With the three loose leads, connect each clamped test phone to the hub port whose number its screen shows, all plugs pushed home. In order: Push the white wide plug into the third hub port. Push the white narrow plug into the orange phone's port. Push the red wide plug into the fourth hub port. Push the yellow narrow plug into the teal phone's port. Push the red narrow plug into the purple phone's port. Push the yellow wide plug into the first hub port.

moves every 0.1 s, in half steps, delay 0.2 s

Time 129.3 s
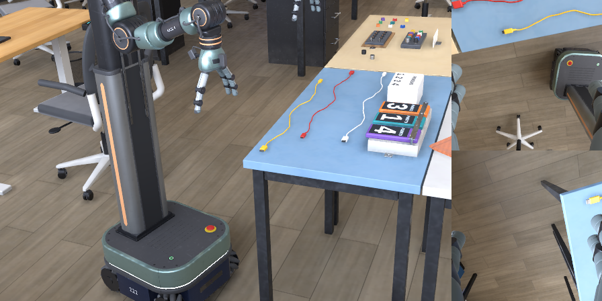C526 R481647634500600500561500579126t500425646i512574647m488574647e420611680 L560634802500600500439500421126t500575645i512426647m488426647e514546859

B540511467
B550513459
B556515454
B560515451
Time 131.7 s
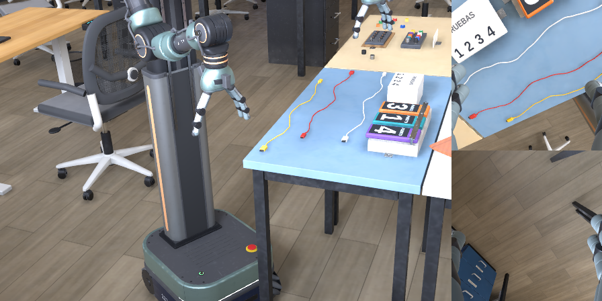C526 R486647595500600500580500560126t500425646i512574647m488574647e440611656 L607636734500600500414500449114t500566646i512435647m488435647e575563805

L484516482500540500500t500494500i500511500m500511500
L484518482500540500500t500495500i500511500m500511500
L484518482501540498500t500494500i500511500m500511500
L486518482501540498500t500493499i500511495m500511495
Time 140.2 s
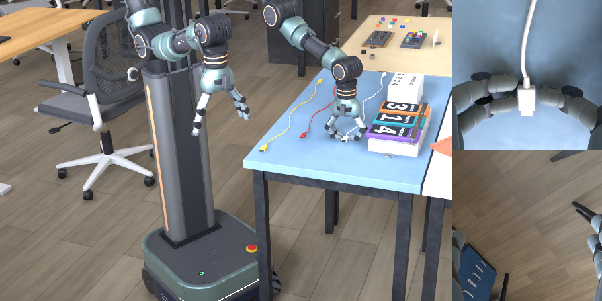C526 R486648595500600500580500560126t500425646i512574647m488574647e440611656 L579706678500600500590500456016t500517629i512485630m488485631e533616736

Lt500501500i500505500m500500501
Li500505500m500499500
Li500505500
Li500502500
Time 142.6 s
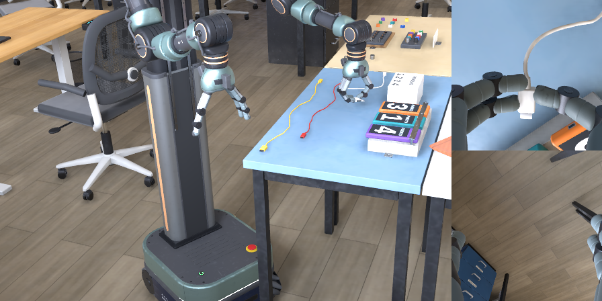C526 R486648595500600500580500560126t500425646i512574647m488574647e440611656 L594691726500600500592500540008t500515629i512493630m488487630e543613784

L526494585500462500500
L526496585500462500500
L528498586500462500500
L533502580500462500500
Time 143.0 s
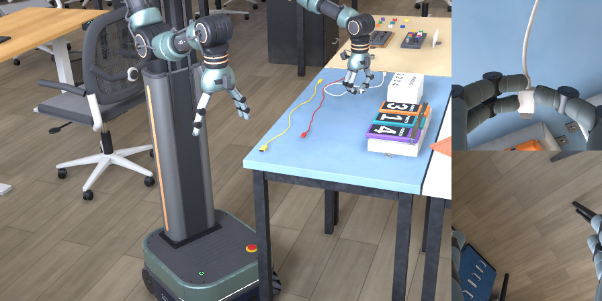C526 R486648595500600500580500560126t500425646i512574647m488574647e440611656 L600690743500600500577500564008t500515629i512493630m488487630e549604797

L542508575500462500500
L550516550500462500500
L556524513501462498500
L549524485500468500500
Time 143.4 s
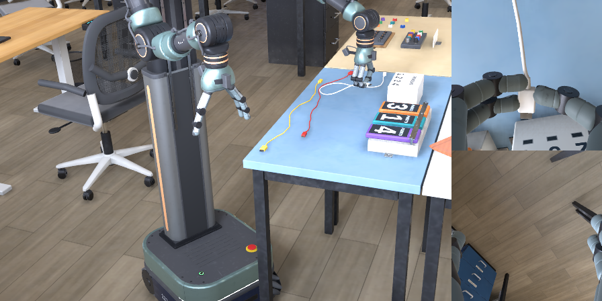C526 R486647595500600500580500560126t500425646i512574647m488574647e441611656 L609692757500600499557501582008t500515629i512493630m488487630e554597802

L538512480502480501500
L524502487
L510498494501498498500
hold
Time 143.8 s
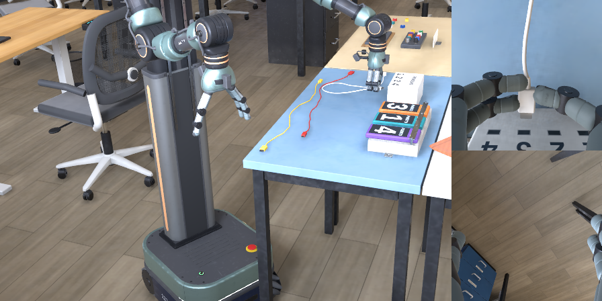C526 R486648595500600500580500560126t500425646i512574647m488574647e441611656 L618696754499600500543501590008t500515629i512493630m488487630e556602791

hold
hold
hold
hold
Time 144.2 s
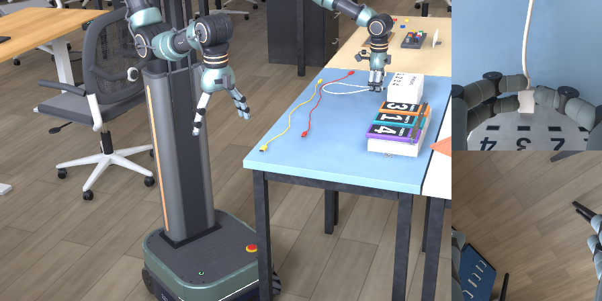C526 R486647595500600500580500560126t500425646i512574647m488574647e440611656 L618696755500600500543500590008t500515629i512493630m488487630e556602791

L496496498
hold
L497496501
hold
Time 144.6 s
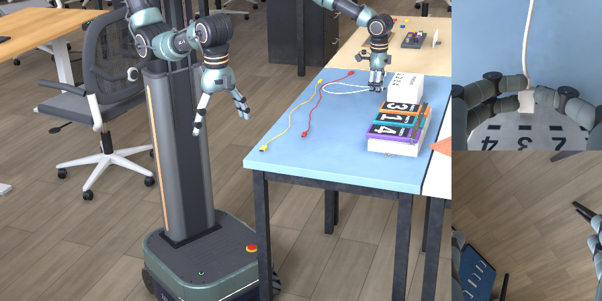C526 R486647595500600500580500560126t500425646i512574647m488574647e440611656 L618696754500600500543500590008t500515629i512493630m488487630e556602791

hold
L500496500497502507500
L503496499495504515500
L505494498492506521500
L504494497493506519500
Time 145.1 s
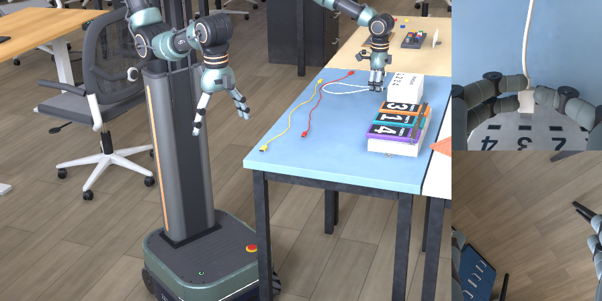C526 R486647595500600500580500560126t500425646i512574647m488574647e440611656 L619696754495600498544504590008t500515629i512493630m488487630e558602788

L501494498497504512500
hold
hold
hold
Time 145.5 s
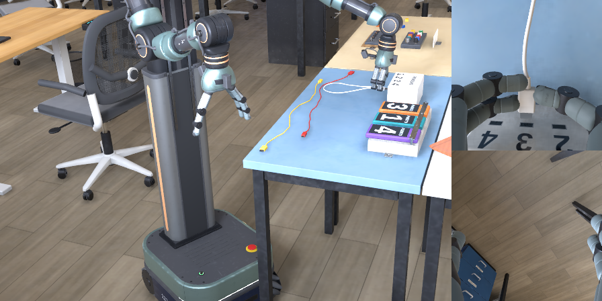C526 R486648595500600500580500560126t500425646i512574647m488574647e440611656 L619695754485599496546511588008t500515629i512493630m488487630e562601783

hold
hold
L499498497506494496500
L500498496511490494500
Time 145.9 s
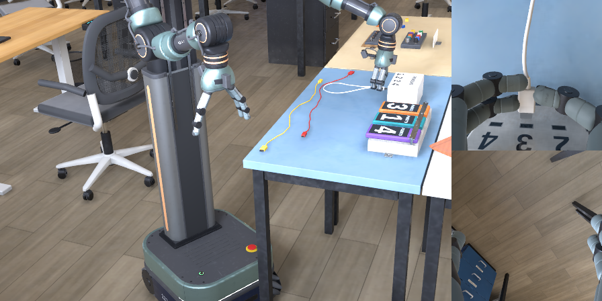C526 R486648595500600500580500560126t500425646i512574647m488574647e440611656 L619695754485599496546510588008t500515629i512493630m488487630e561601783

L503498495509492495500
L507496494
L508496497
L508498497
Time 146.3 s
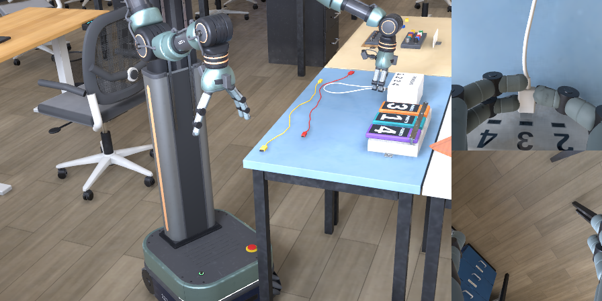C526 R486648595500600500580500560126t500425646i512574647m488574647e440611656 L620695753488599500542505591008t500515629i512493630m488487630e561602781

L508498497
L509496495
L510494494
L512494493
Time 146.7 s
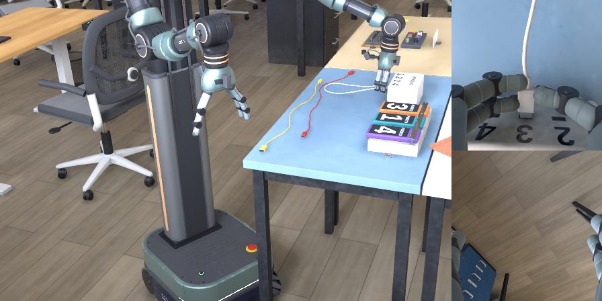C526 R486647595500600500580500560126t500425646i512574647m488574647e440611656 L622695752488599500542505591008t500515629i512493630m488487631e563602778

L515494492
L517494492t500482488i500514491m500517491
L520492490
L523492489
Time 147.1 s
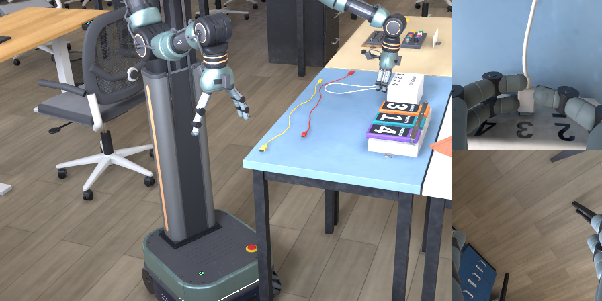C526 R486647595500600500580500560126t500425646i512574647m488574647e441611656 L623695752487599501542505591008t500515629i512492630m488487631e564602775

L523492489
L526492488
L528490487
L502500501500500500500
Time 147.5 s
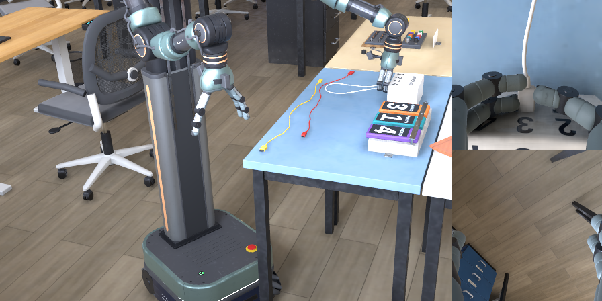C526 R485647595500600500580500560126t500425646i512574647m488574647e441611656 L624695751487599501542505591008t500515630i512492631m488487631e565601773

hold
hold
hold
hold
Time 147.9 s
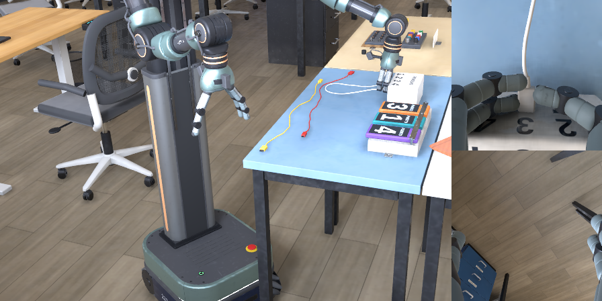C526 R486648595500600500580500560126t500425646i512574647m488574647e441611656 L624695752487599501543505590008t500515629i512492631m488487631e564601774

L504500497
hold
L503500499
L501500498
L500500500
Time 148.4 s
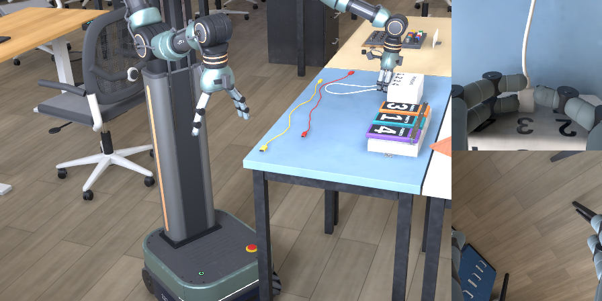C526 R486647595500600500580500560126t500425646i512574647m488574647e441611656 L624695752487599501543505590008t500515629i512492631m488487631e564601774

hold
hold
L497500501
L492500503
hold
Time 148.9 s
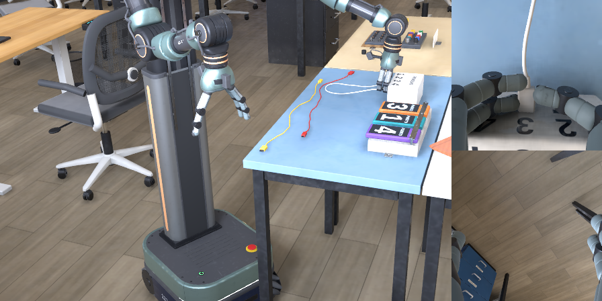C526 R486647595500600500580500560126t500425646i512574647m488574647e441611656 L624695752487599501543505590008t500515629i512492631m488487631e564602775

hold
hold
Lt500482488i500514491
Lt500488492i500508494m500511494
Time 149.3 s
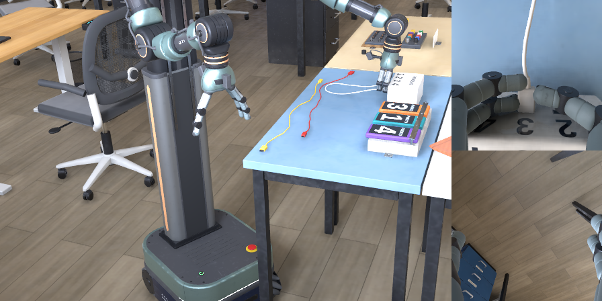C526 R486648595500600500580500560126t500425646i512574647m488574647e440611656 L624695752487599500542505590008t500515630i512492631m488487631e564602776

Lt500499498i500496498m500500497
Lt500507500i500487500m500492499
Lt500509501i500486501m500491500
Lt500509501m500492500
Lt500504500m500496500
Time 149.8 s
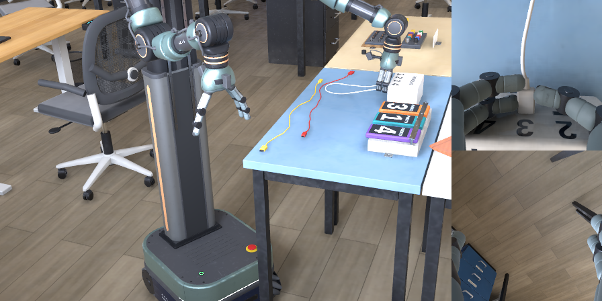C526 R486648595500600500580500560126t500425646i512574647m488574647e440611656 L623696752487599501542505590017t500518629i512485630m488483630e564602776

Lt500501500m500499500
hold
Lt500499500
L497496501
hold
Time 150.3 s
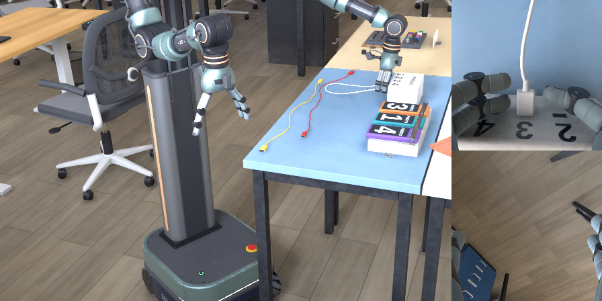C526 R486648595500600500580500560126t500425646i512574647m488574647e440611656 L623696752487599501542505591029t500523629i512478631m488477630e564602776

L497494501
L495484502
L492470503
L485458508
L474450512
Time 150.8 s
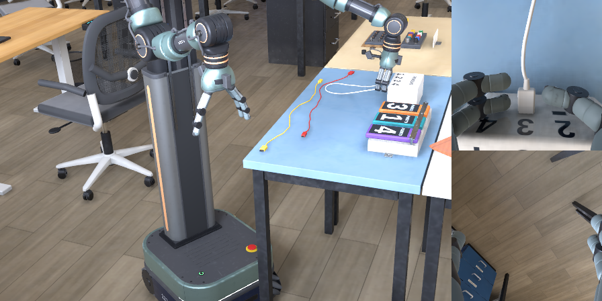C526 R486648595500600500580500560126t500425646i512574647m488574647e440611656 L623693752487599501542505591028t500523629i512478631m488477630e563601779

L461448517
L455448521
L456456519
L465466514
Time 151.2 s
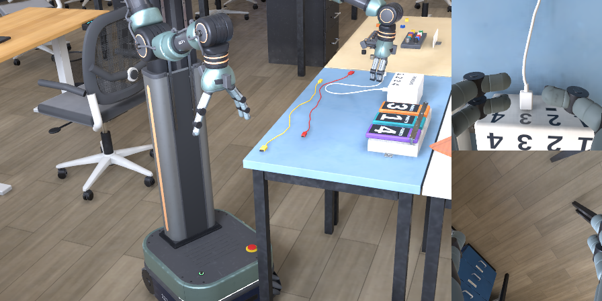C526 R486647595500600500580500560126t500425646i512574647m488574647e440611656 L616683755487599501542504590028t500523629i512478631m488477630e561596794

L480482506
L492492503
hold
hold
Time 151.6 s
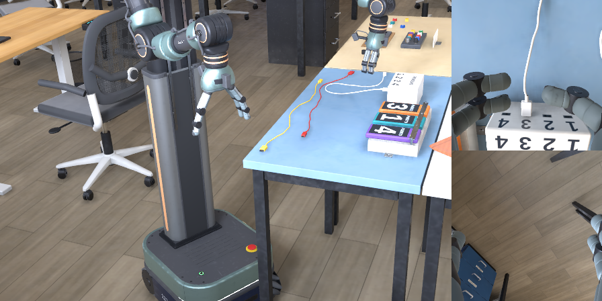C526 R486647595500600500580500560126t500425646i512574647m488574647e440611656 L612679757487599501542505590028t500523629i512478631m488477630e561591802

hold
hold
L495496502
L494496504
hold
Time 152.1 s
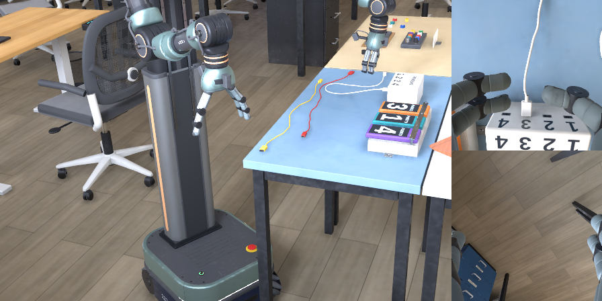C526 R486647595500600500580500560126t500425646i512574647m488574647e440611656 L612679757487599501542505591028t500523629i512478631m488477630e561591802

hold
hold
B499503503
B499514512
B497531525
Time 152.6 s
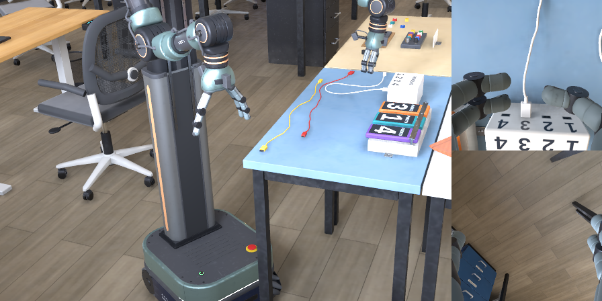C526 R486648595500600500580500560126t500425646i512574647m488574647e441611656 L611679758487599501542505591028t500523629i512478631m488477630e561590803

B495545537
B494553543
B494554544
B495547538
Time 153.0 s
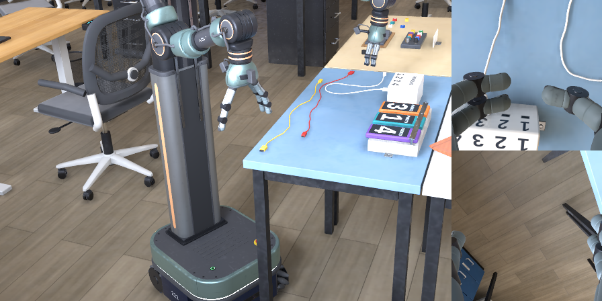C526 R516648613500600500573500568126t500425646i512574647m488574647e460611667 L622679788487599500532505595028t500523629i512478631m488477630e566590823

B497532527
B499514512
hold
hold
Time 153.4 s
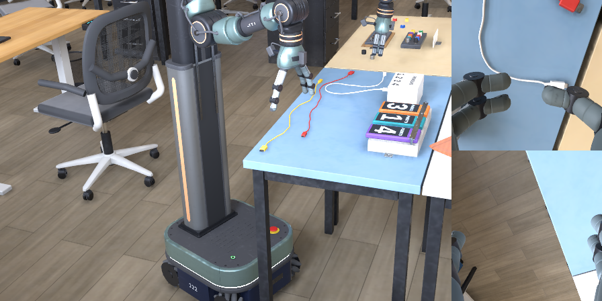C526 R534647627499600499568501573126t500425646i512574647m488574647e477611677 L628680809486599498526506596028t500523629i512478631m488477630e570590843

hold
hold
hold
hold
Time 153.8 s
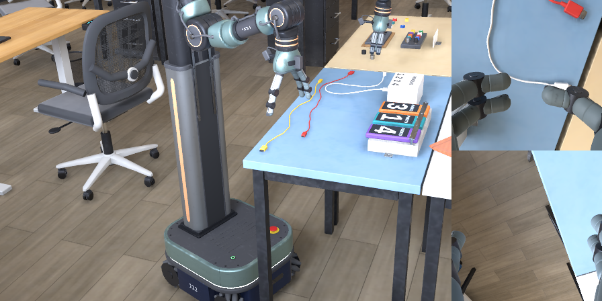C526 R531648623500600500569500573126t500425646i512574647m488574647e476611677 L626678805487599499526504596028t500523629i512478631m488477630e569590842

hold
hold
hold
hold
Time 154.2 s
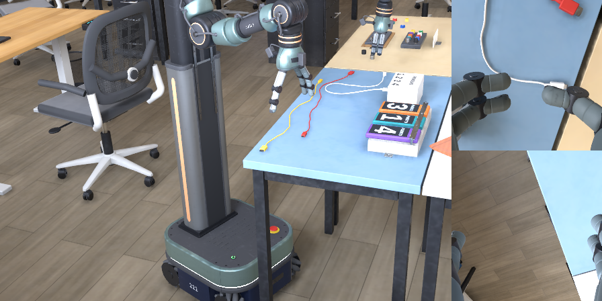C526 R532647625500600500569500573126t500425646i512574647m488574647e476611677 L627679807487599498526505596028t500523629i512478631m488477630e570590842

L504506506500488500500i500501499
L506514510499474497500t500496498i500504498m500503499
L508516511500466496500t500498499i500502499m500501500
L506514510502462496500t500495498i500504499m500504499
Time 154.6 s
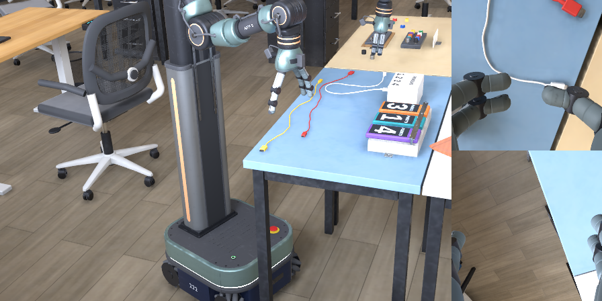C526 R532648625500600500569500573126t500425646i512574647m488574647e476611677 L628681807487599497518505598027t500522629i512479630m488478630e570591841

L506512507502460496500t500502501i500499501m500499501
L505512509502460496500t500499500i500502500m500502500
L506514510502460496500t500502502i500499501m500500501
L506514510502460496500t500501501
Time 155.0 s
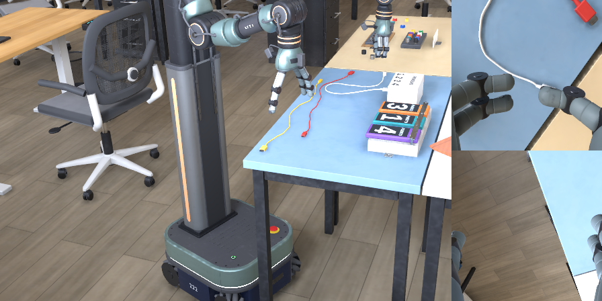C526 R532648625500600500569500573126t500425646i512574647m488574647e476611677 L630684809491599495490504599023t500520629i512481630m488480630e569592841

L507514508504458497500
L505512509504460497500
L506512507502460496500
L506514510504460497500
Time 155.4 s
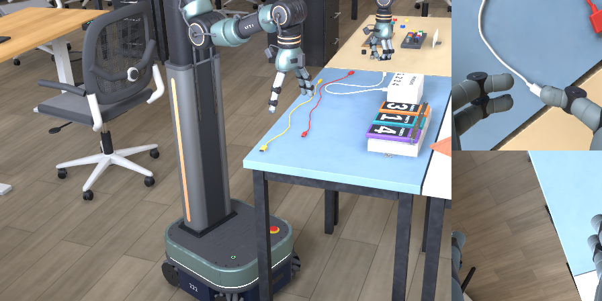C526 R532647625500600500569500573126t500425646i512574647m488574647e476611677 L632687810494600495462503593024t500521630i512480630m488480631e568594840

L507514508504460497500
L507512508504460497500
L507512508504460497500
L507514508504460497500
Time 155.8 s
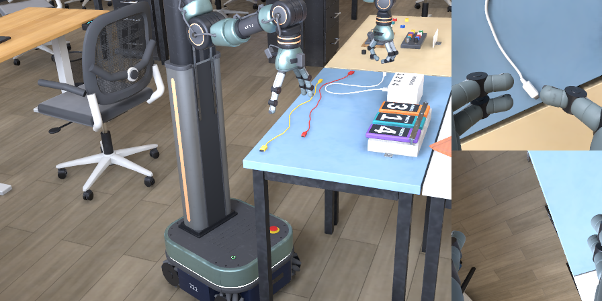C526 R532648625500600500569500573126t500425646i512574647m488574647e476611677 L634691812497600496437502578024t500521630i512480630m488480631e568596838

L506514507503460499500
L505514509503458499500
L507512508503460499500
L507514508505460498500
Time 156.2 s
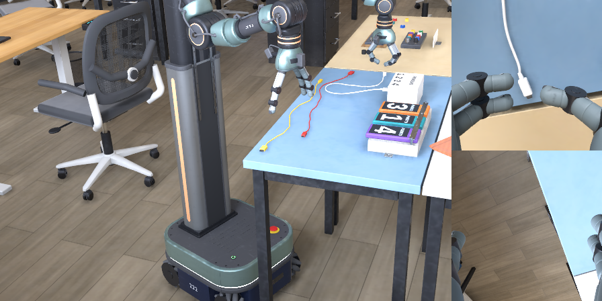C526 R532648625500600500569500573126t500425646i512574647m488574647e476611677 L636694814499600497418501557024t500521630i512480630m488480631e569598835

L507516508504464500500
L507516508503470499500
L504510506503482499500
L499502502
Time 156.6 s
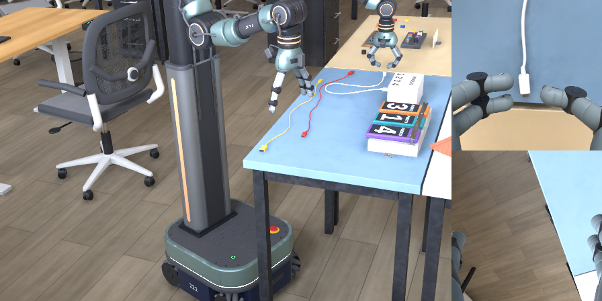C526 R532648625500600500569500573126t500425646i512574647m488574647e476611677 L638698816500600499406500534024t500521630i512480630m488480631e570600830

L497496501500500500500
L497496501
hold
L498500499
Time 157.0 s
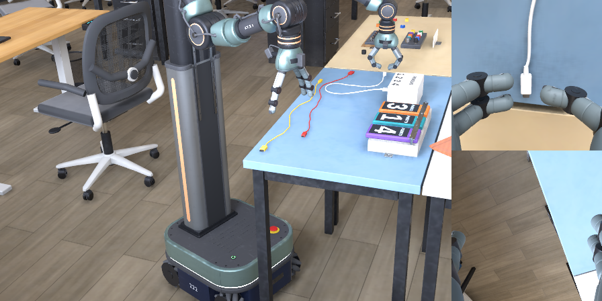C526 R532647625500600500569500573126t500425646i512574647m488574647e476611677 L638698816500600500405500531024t500521630i512480630m488480631e570600829

L500518500
L500534500
L499536497
L497528496
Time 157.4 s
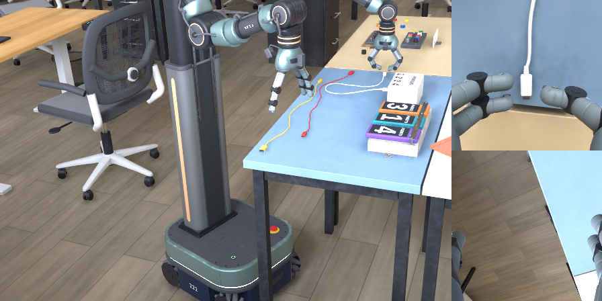C526 R532648625500600500569500573126t500425646i512574647m488574647e476611677 L639703816499600500405500531024t500521630i512480630m488480631e571602825

L496516498
hold
hold
hold
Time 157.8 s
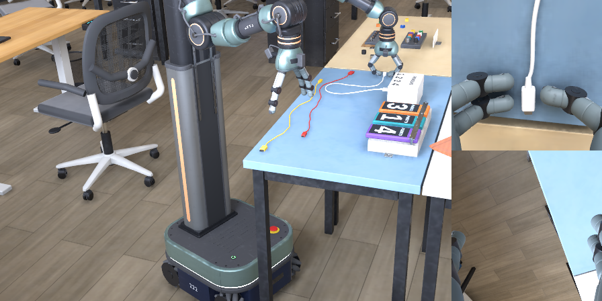C526 R532648625500600500569500573126t500425646i512574647m488574647e476611677 L639706816500600500405500531024t500521629i512480630m488480630e573603821

Lt500496500i500504500m500504500
Lt500495500
Li500504500m500504500
Lt500497501i500504501m500504501
Lt500498501i500504501m500504501
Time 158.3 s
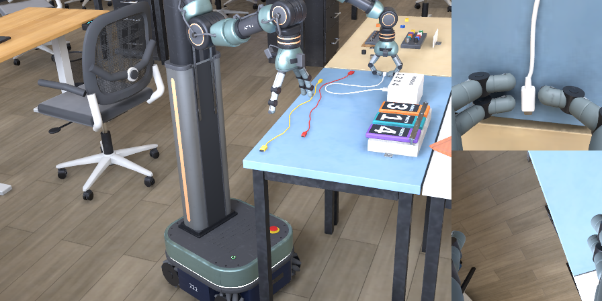C526 R532648625500600500569500573126t500425646i512574647m488574647e476611677 L639706816500600500405500531017t500517629i512483630m488483630e573603821

Lt500497501i500504501m500504501
Lt500497500i500505500m500505500
Lt500499500i500505500m500502500
Lt500502500i500505500m500499500
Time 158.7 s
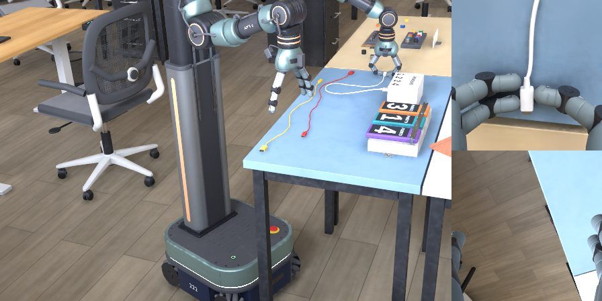C526 R532648625500600500569500573126t500425646i512574647m488574647e476611677 L639706816500600500405500531010t500515630i512488631m488487631e573603821

Lt500497498i500502499m500503499
Lt500490495i500507496m500508496
Lt500484490i500511493m500513493
L495498502t500483489i500512492m500514492
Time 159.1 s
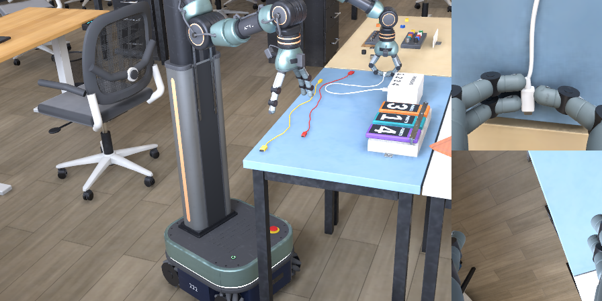C526 R532648625500600500569500573126t500425646i512574647m488574647e476611677 L639706816500600500405500531008t500514629i512491630m488488630e573603821

L496482500500504500500m500515492
L496464498500510500500i500512493
L492446485500522500500
L480440468500532500500
